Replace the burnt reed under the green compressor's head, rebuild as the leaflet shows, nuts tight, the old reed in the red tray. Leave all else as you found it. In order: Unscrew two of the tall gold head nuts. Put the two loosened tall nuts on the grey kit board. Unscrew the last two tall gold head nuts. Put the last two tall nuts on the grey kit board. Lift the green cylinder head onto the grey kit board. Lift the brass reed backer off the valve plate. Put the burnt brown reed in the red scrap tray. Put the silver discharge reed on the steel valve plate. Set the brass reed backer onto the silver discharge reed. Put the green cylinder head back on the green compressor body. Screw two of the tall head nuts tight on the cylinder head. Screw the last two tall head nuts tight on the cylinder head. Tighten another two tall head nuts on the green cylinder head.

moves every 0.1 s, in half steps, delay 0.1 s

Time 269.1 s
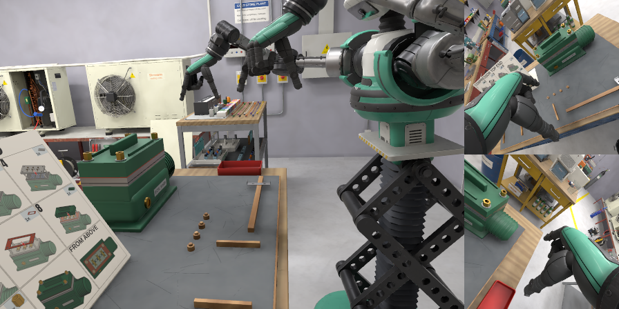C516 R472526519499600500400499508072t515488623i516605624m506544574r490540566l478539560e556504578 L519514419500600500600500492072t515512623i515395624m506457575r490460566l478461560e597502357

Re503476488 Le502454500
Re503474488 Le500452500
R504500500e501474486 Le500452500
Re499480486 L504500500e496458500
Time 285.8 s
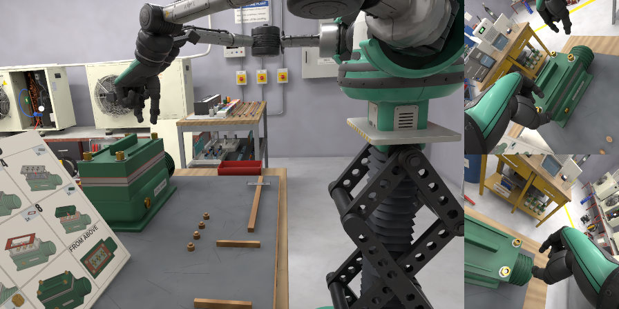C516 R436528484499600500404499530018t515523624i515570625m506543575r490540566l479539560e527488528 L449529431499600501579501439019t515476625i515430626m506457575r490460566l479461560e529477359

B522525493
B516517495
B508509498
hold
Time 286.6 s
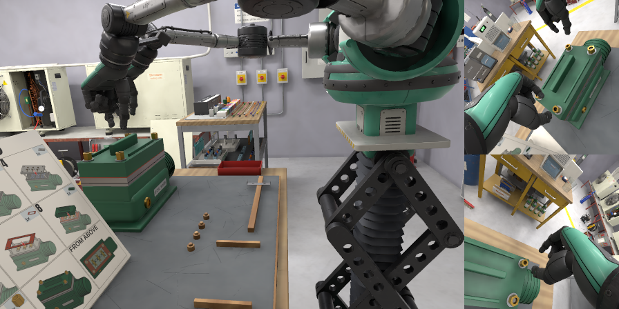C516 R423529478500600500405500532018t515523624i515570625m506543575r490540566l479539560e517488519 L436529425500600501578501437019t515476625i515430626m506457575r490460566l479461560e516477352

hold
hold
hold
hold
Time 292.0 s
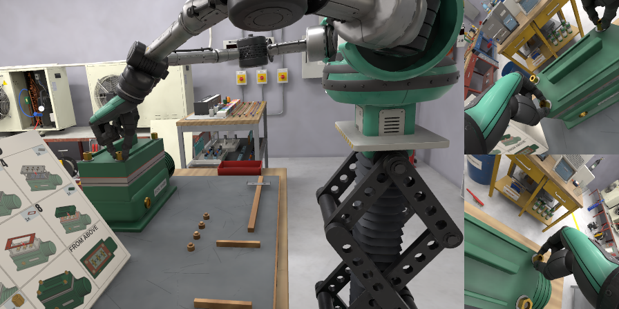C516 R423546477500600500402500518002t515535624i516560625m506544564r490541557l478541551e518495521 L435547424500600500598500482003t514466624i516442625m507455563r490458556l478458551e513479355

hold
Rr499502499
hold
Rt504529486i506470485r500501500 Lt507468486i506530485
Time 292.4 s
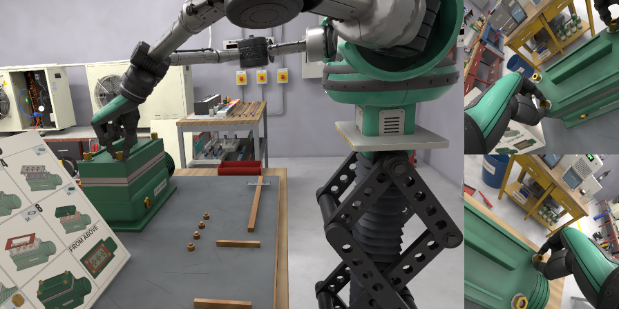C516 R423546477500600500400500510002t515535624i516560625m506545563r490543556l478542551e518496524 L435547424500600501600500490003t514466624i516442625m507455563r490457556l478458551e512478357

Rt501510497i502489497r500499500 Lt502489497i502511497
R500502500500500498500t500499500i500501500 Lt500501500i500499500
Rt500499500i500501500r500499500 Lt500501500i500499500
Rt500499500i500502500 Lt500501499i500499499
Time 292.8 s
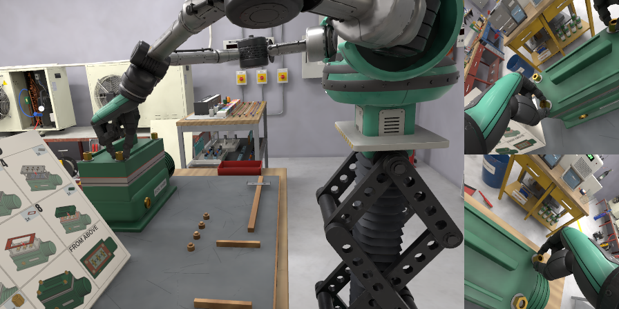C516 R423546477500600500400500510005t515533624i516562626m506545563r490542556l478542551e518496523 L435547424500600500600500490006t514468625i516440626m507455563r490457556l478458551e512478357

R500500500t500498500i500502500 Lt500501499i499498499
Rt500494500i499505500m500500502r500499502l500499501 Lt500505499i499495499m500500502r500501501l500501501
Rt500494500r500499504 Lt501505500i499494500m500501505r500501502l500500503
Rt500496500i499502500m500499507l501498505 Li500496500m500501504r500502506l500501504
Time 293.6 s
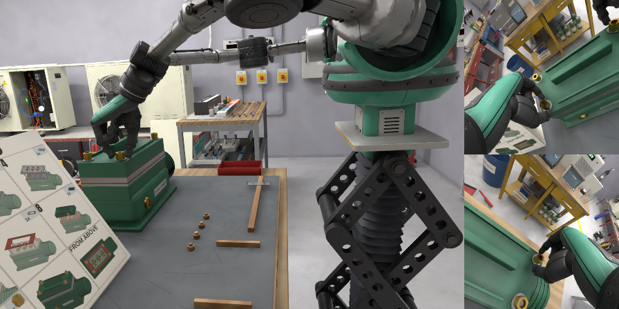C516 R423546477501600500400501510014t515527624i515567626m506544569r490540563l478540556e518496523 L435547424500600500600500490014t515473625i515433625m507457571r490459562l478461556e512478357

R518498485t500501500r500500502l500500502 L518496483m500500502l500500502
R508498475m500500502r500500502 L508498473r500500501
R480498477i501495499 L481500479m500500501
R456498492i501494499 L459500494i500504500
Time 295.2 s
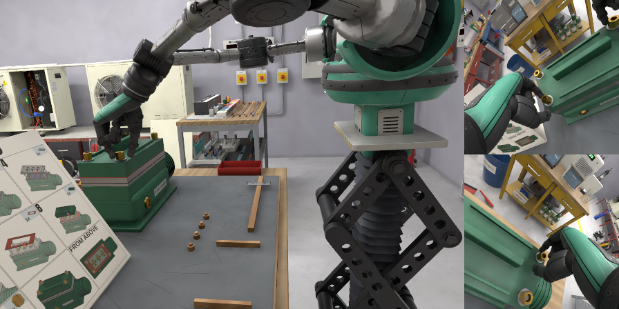C516 R425545474501600500400501510014t514527625i515569626m507544574r490540566l478539560e519495524 L436546421500600500600500490014t516473624i515432626m506457574r490460566l478461560e514478353

R466498517i500498500 L468498519i500501500
R491500534 L491498532
R502500542 L502500538
R504500542 L506498540
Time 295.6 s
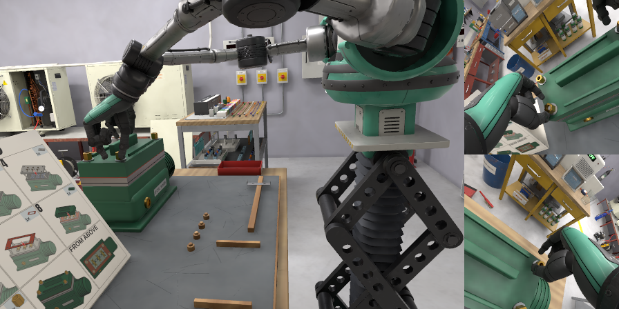C516 R420545476501600500400501509013t518526625i515566625m507543574r490540566l478539560e517496519 L432546423500600500600500490015t510475624i515433626m506457574r490460566l478461560e511478358

R524500529 L526498528t507495500
R544502510t496505499 L544498512t506493500
R532502487t499502499e508494527 L532500485
R507498469 L507500469t499500500
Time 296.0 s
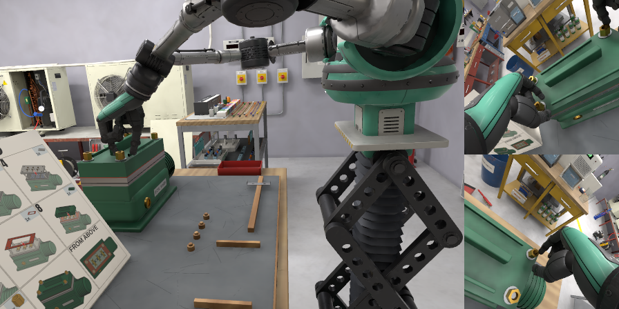C516 R426545481500600500400500510012t514527625i515566625m507543574r490540566l478539560e520496528 L437546428500600500599500490012t516472624i515433626m506457574r490460566l478461560e511478358

R498496458t501500500 L498500460e513494482
R497498456 L496500458e513494482
R479498469 L478500473
R458496492i501494499 L459498494i500504499
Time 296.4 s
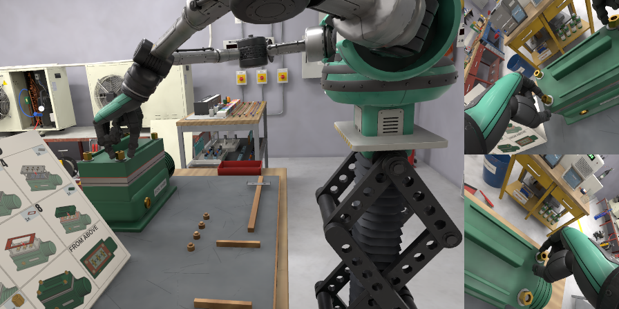C516 R425545474501600500400501510014t515528624i515569626m507544574r490540566l478539560e518495524 L436546421500600500600500490014t515473624i515432626m506457574r490460566l478461560e514477354

R468498517i500498499 L468498519
R493500533i499500500 L491500534i500501500
R502500542i500501500 L502500538
R504500540t498500500 L506498540t504499500
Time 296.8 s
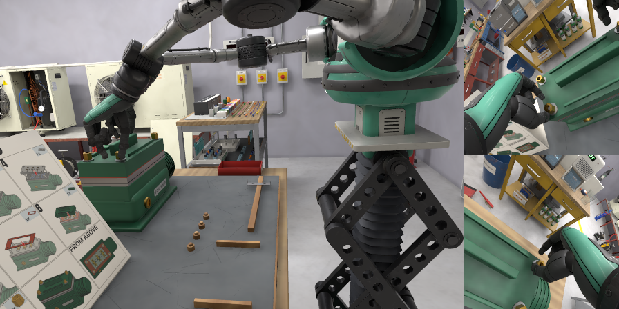C516 R421545476501600500400501509013t519527625i515566625m507543574r490540566l478539560e517495519 L432546424500600500600500490015t510475624i515434625m506457574r490460566l478461560e511478358

R522500529t495502499 L526498528t508496500
R544502510t495504499 L544498510t508493500
R532502487 L532500485t503496500e517492475
R509500468t500501500 L508500471t500499500
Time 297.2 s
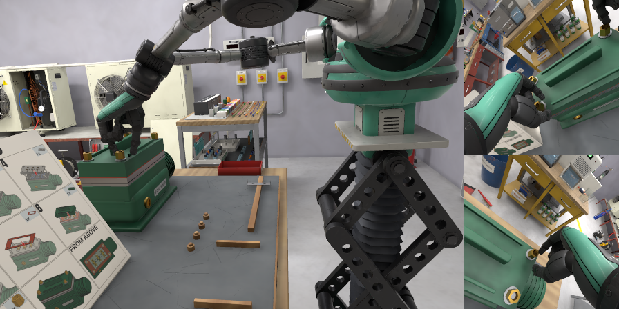C516 R426545481500600500400500510013t514527624i515566625m507544574r490540566l478539560e520496528 L437546428500600500600500490012t517472625i515434626m506457574r490460566l478461560e511478358

R498498458t501500500 L498498462t498501500
R497498456 L496500458
R477498469i501495499e490494457 L477502471i499503499
R458496492i501494499e488492447 L458500492i499504499
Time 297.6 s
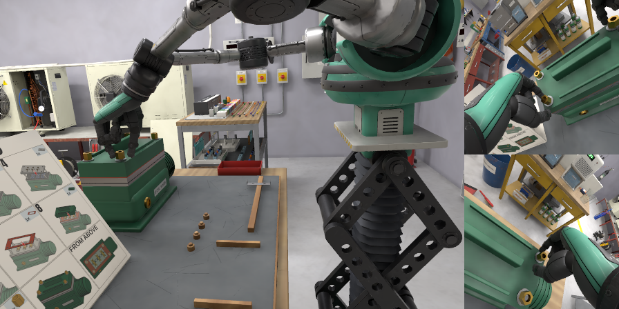C516 R425545474501600500400501510014t515527624i515569626m507544574r490540566l478539560e519496524 L436546421500600500600500490013t515473625i515432626m506457574r490460566l478461560e514477354

R468496517i500498500 L468498517
R493502533 L493500533
R502500540 L502498540
R504498540 L504496540
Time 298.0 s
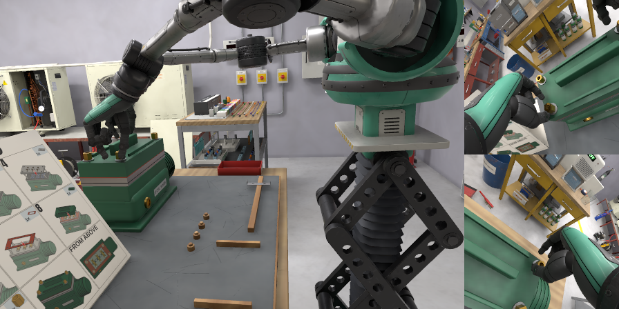C516 R420545476501600500400501509013t518526624i515566625m507543574r490540566l478539560e517495519 L432546424500600500600500490015t510475625i515434625m506457574r490460566l478461560e511478357

R522500529t495502500 L524496527t507495500
R544502510t496505499 L544498508t506493499e512488484
R534502487t499502500 L532500485t502496499e515492478
R509498468 L507498469t499500500
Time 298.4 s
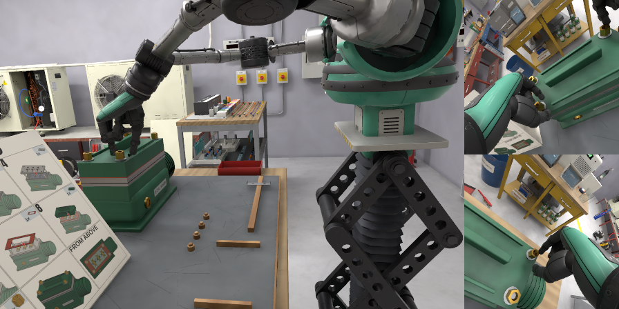C516 R426545480500600500400500510012t514527624i515566625m507543574r490540566l478539560e520496528 L437546428500600500599500490012t516472624i515434625m506457574r490460566l478461560e511477358

R498496458t501500500 L498500460
R497498456 L498502458i500501500
R479498469 L478502473
R456498488i501494499 L458498492i501504499
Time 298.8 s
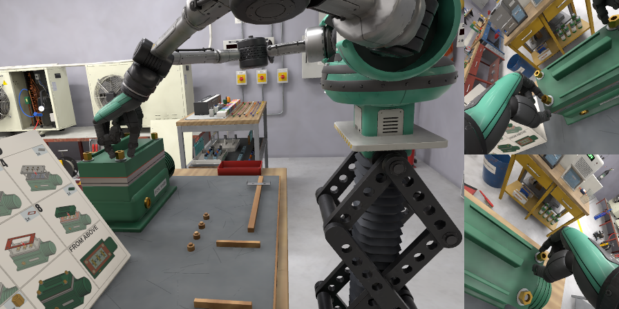C516 R425545475500600500401500510015t515528624i514571626m507544574r490540566l478539560e519496524 L437546422500600500600500490014t515473625i514431626m506457574r490460566l478461560e514477354

R460498502 L462498504i500501500
Ri499500500
Ri500501500 L496500503
hold
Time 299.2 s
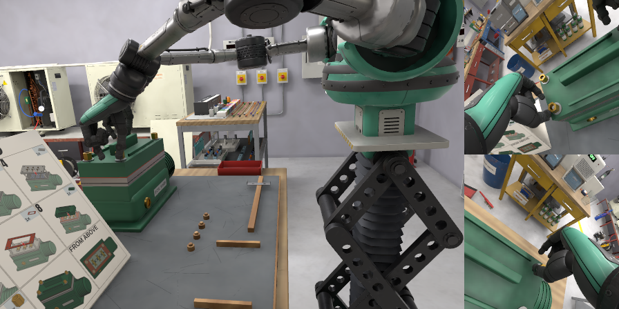C516 R419545473501600500400501510012t515528624i515566625m507543574r490540566l478539560e517496515 L430546421500600500600500490013t515473625i515434626m506457574r490460566l478461560e512478356

L502498500
hold
R503500508 L503500508
R509500523 L509500521
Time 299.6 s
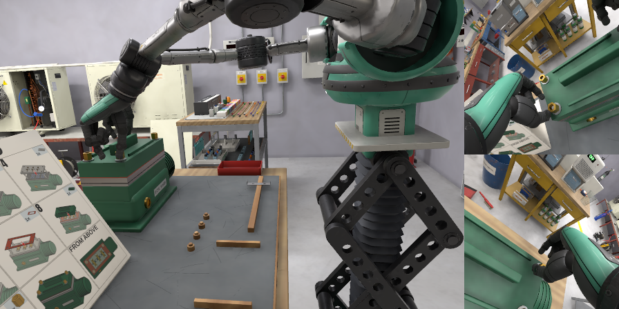C516 R419545473501600500400501510012t515528624i515566625m507544574r490540566l478539560e517496516 L431546421500600501600500490013t514473625i515434626m506457574r490460566l478461560e512478357

R509500535e508494537 L509498533
R502498542t498500500 L502498542t503499500
R511498537 L511498537
R535500521t495504499 L537498521t508494499e505488495
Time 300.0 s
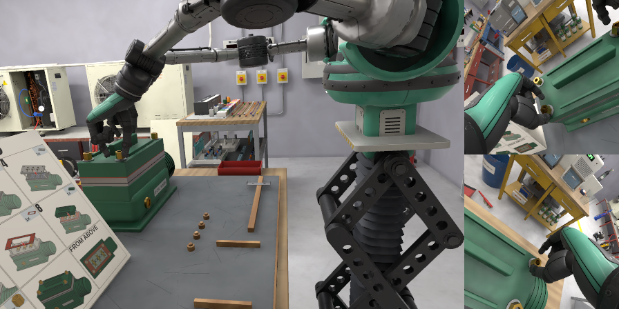C516 R421544479500600500400500510017t518523625i515566625m507544574r490540566l478539560e518495521 L432546426500600500600500490018t511478625i515434626m506457574r490460566l478461560e510478359

R542502498t497504499 L540498496
R521500477t500501500 L521500475t500499500
R500496462 L500498462
R499498456 L500500458
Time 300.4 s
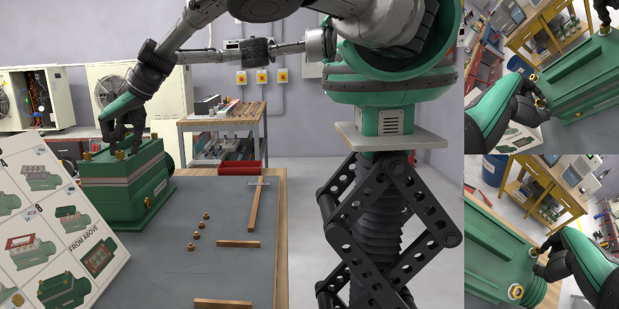C516 R426545479500600500401500510013t514528624i515568625m507544574r490540566l478539560e520496528 L438545426500600501599500490013t516472624i515433626m506457574r490460566l478461560e512477356

R488498461 L488502463
R465498479i501493499 L465500483i500505499
R460496504 L459498508
R481500525i500499500 L480498527i500501500
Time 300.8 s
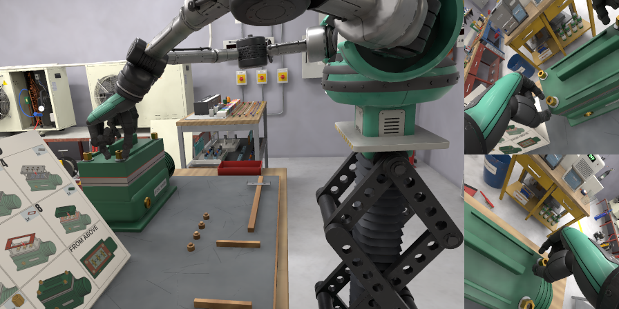C516 R423545473501600500400501510013t515527624i515567625m507543574r490540566l478539560e517496520 L434546420500600501600500490013t515473625i515433626m506457574r490460566l478461560e513478354

R500502538 L500500538
R500500542 L502498542i500499500e484494529
R511500537 L513498534e492488517
R535500521t495504499 L537496519t507494499e507492491
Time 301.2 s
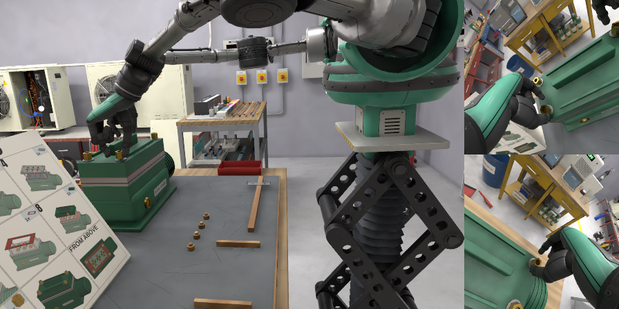C516 R421544479501600500400501510017t518523625i515566625m507543574r490540566l478539560e518496521 L432546426500600500600500490018t511478625i515434626m506457574r490460566l478461560e510478359

R542502498t497504499 L540498496t504494499e518496471
R521500475t500501500 L521500477t501499500e515502476
R502498461e493494477 L501500464t499500500e513500480
R499498456e492492473 L500500458
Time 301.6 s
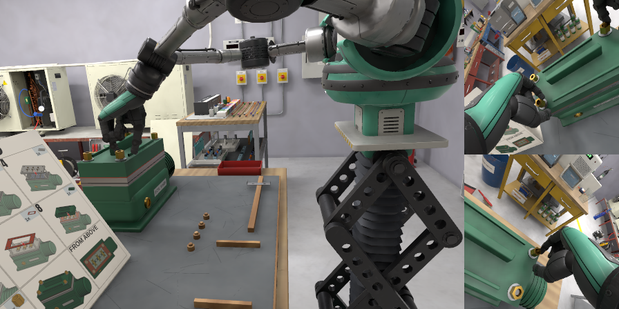C516 R426545479500600500401500510013t514528624i515568626m507544574r490540566l478539560e520496528 L438545426500600501599500490012t516472624i516433626m506457574r490460566l478461560e512476356

R488498463 L488502463t499501500i499502499
R465498479i501493499 L465502483i499505499
R460496504 L458498506
R481498525i500499500 L479498525i500501500
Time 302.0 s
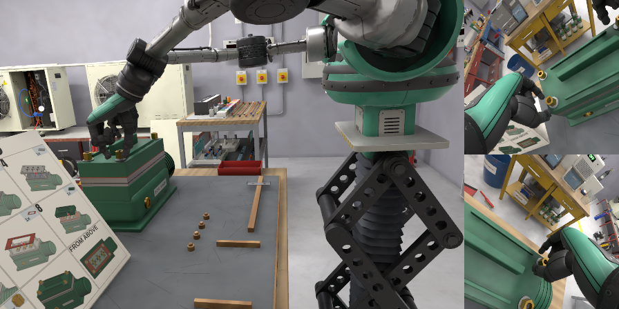C516 R422544473501600500400501510012t515527625i515566625m507543574r490540566l478539560e517495520 L433546420500600501600500490013t515473624i515434625m506457574r490460566l478461560e513477355

R500500538 L499500536
R500500542i500501500 L502498542
R511500535 L513496534t506497500
R535500521t495504499 L537496521t508493499
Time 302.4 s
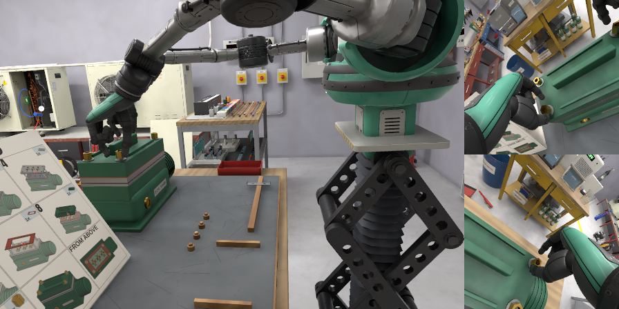C516 R421544479501600500400501510017t518523625i515566625m507544574r490540566l478539560e518496521 L432546426500600500600500490019t511479625i515434625m506457574r490460566l478461560e510478359

R542502498 L542498498e517490475
R521500477t499501499 L521500477t500499500
R503498463 L501500464
R499500456t501500500 L500502458
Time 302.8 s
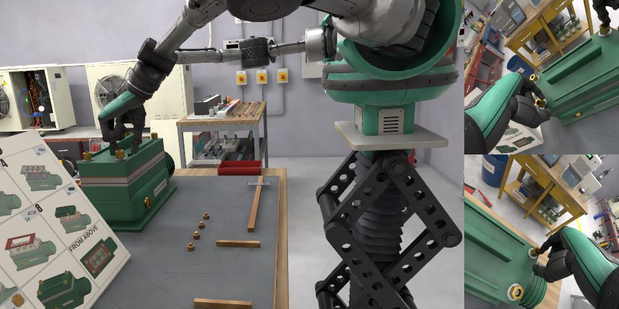C516 R426544479500600500401500510013t514528624i515568626m507544574r490540566l478539560e520496528 L437545426500600501599501490012t516472624i515433625m506457574r490460566l478461560e512476356

R488500461 L488502463
R464498477i501493499 L465500481
R460496504 L460498506
R482498527i500499500 L481498525
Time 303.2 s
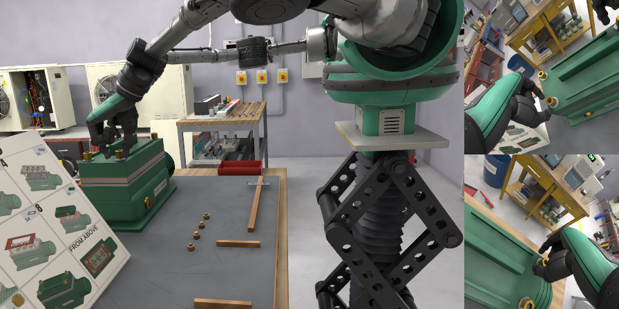C516 R423544473501600500400501510013t515528624i515567625m507543574r490540566l478539560e517496520 L434545420500600501600500490013t515473624i515433625m506457574r490460566l478461560e513477354

R500500538e504498528 L500500538e483492525
R502500542e507494531 L500498542
R511500537t496500500 L513496534
R535500521t495503499 L537496519t507494499
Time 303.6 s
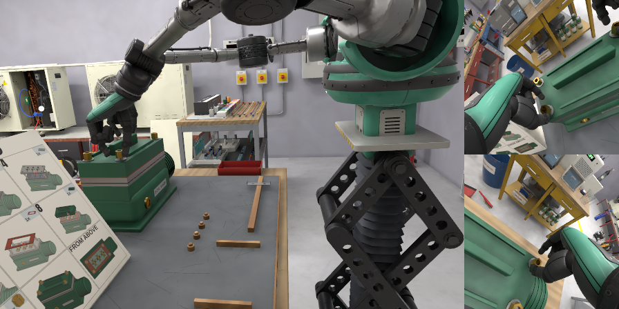C516 R421544478501600500400501510016t519524625i515566625m507543574r490540566l478539560e518495521 L432545426500600500600500490019t511479625i515434625m506457574r490460566l478461560e510477359

R540502498t496504499 L540500498t504494499
R521500477t499501500 L519500477t501499500
R503498463t501500500 L503500463t499500500
R499498456 L500500458
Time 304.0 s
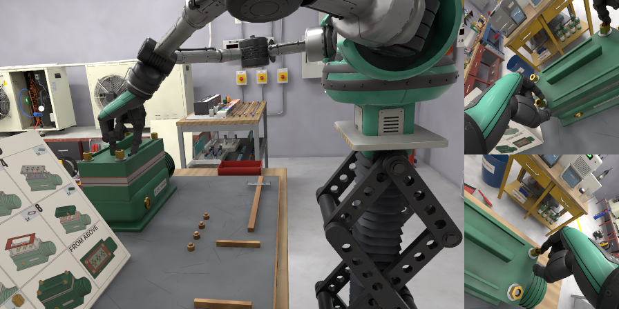C516 R426544479500600500401500510013t514528624i515567626m507544574r490540566l478539560e520495528 L437545426500600500599500490012t516472624i515433626m506457574r490460566l478461560e512476357

R490500461t501500500 L488502463
R465498479i501494499 L465500483
R457496496 L458498500e480500529
R470498504i500499500 L473498506e485498522
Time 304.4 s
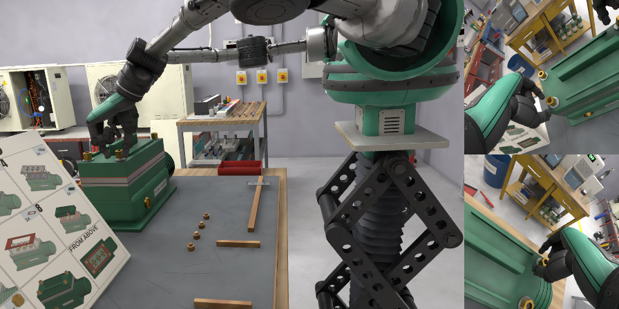C516 R421544473501600500400501510013t515527624i515566625m507543574r490540566l478539560e517496520 L433545420500600501600500490012t515472624i515433625m506457574r490460566l478461560e513478354

Le499496504
L500498502
hold
hold
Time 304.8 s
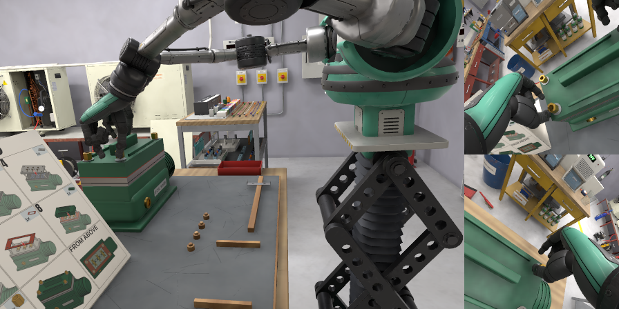C516 R419544473501600500400501510012t515527624i515566626m507543574r490540566l478539560e517496516 L431545421500600500600500490013t514473624i515434625m506457574r490460566l478461560e512477357

R506500515 L506500513
R510500529 L510500529
R508500539 L506498540
R504500542e506496529 L504498540
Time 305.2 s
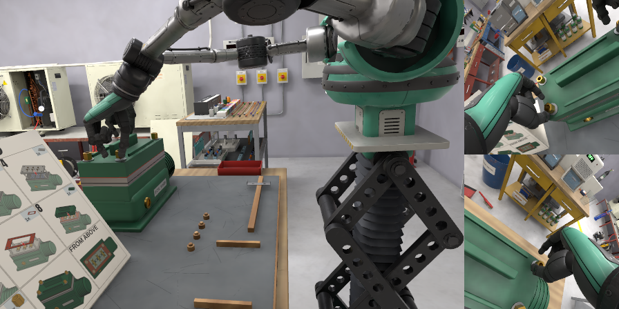C516 R420544476500600500400500510013t519527625i515566626m507543574r490540566l478539560e517496519 L432545424500600500600500490015t510474624i515434625m506457574r490460566l478461560e511477358

R523502531t495502500e513494545 L522498529t507496500
R544502510t495505499 L542498510t507493500
R534502485t498502500 L532500485t502497500
R509496468t500501500 L509498466t499500500
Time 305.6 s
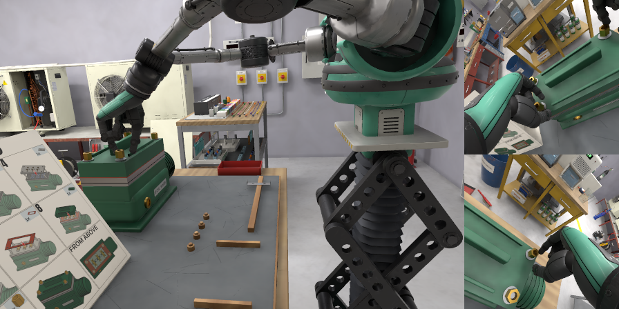C516 R426545481500600500400500510012t514527624i515566626m507543574r490540566l478539560e520495528 L437545428500600500599500490012t517472624i515434625m506457574r490460566l478461560e511476358

R498496458t501500500 L498498458
R497498456 L496502458
R477498469i501495499 L478502473e498498502
R456498490i501494499 L459500494i500504499
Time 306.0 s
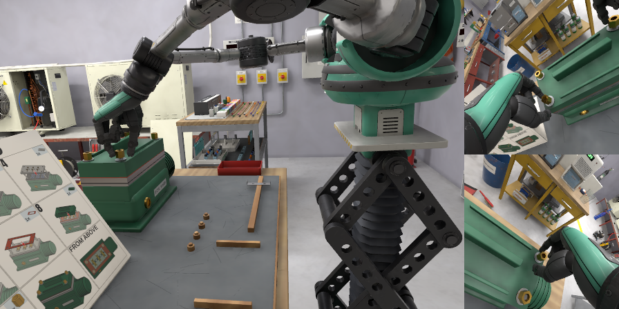C516 R425544474501600500400501510014t515528624i515569626m507544574r490540566l478539560e519495525 L436546421500600500600500490013t515473624i515432626m506457574r490460566l478461560e514477354

R468498515 L468496519i500501500
R492502531i500499500 L492500531
R502500542i499500500 L502498540
R504498542t498500500i500501500 L504498540
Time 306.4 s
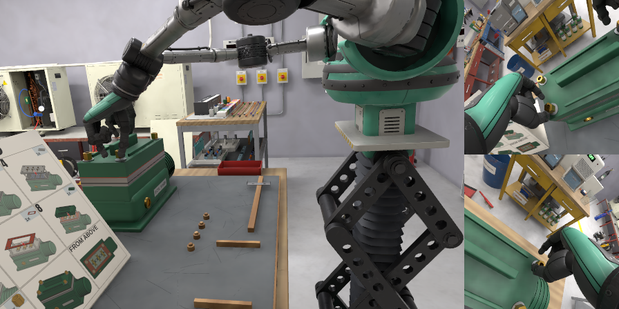C516 R420544476501600500400501509013t518527625i515566625m507543574r490540566l478539560e517495519 L432545423500600500600500490015t510475624i515434625m506457574r490460566l478461560e511477358

R522500529t495502499 L524498529t507496500
R542502510t495504499 L544498510t507493499e514488482
R534502485t499502500 L532498485t502497500
R509498468 L507498469
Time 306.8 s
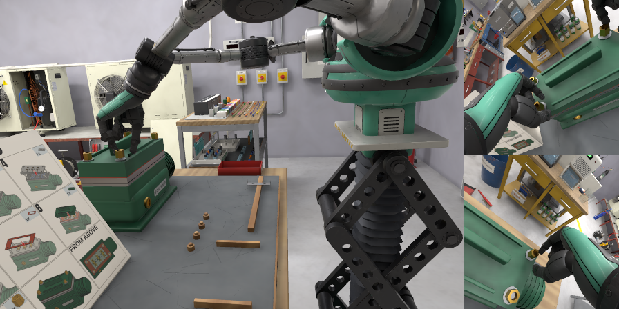C516 R426544481500600500400500510013t514527624i515566625m507544574r490540566l478539560e520496527 L437545428500600500599500490012t517472624i515434626m506457574r490460566l478461560e511476358

R498498458t501500500e492492473 L498500460t498501500
R496498456 L498502458
R477500471i501494499 L477502471
R458496492i501493499 L457498494i500505499
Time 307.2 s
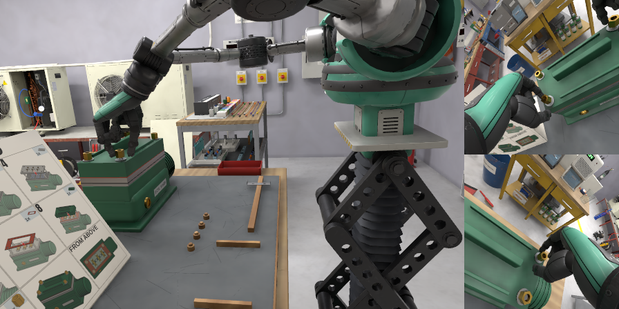C516 R425545474501600500400501510014t515527624i515569626m507544574r490540566l478539560e518495524 L437545421500600500600500490014t515473624i515432626m506457574r490460566l478461560e514476354

R468496517i500498500 L468498519i500501500
R492500531 L493500533
R502500542 L504500540e486492526
R504500542i500501500 L504498540
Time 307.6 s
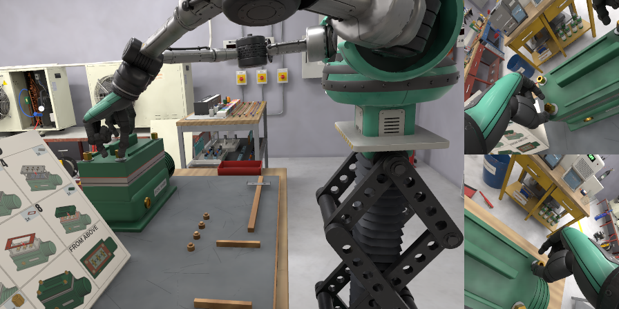C516 R421544476501600500400501509013t518527624i515566625m507543574r490540566l478539560e517495519 L432545424500600500600500490015t510475624i515434626m506457574r490460566l478461560e511477357

R522500529 L524496527t507496500
R542502510t496504499 L544498508t506493500
R534502485t499502500 L532500485
R509500468 L507500469t500499500
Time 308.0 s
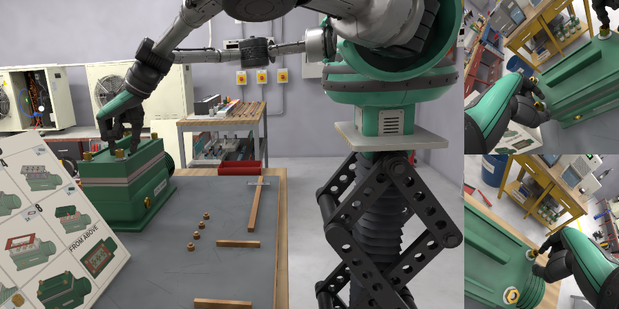C516 R426544481500600500400500510013t514527624i515566625m507544574r490540566l478539560e520496528 L437545428500600500599500490013t516472625i515433626m506457574r490460566l478461560e511476358

R498498458e492490471 L498500460t499501500
R498498456i500498500e492492471 L498502460
R477498471i501494499e490496459 L478502473t499501500i499504499
R456498492i501493499 L458500492
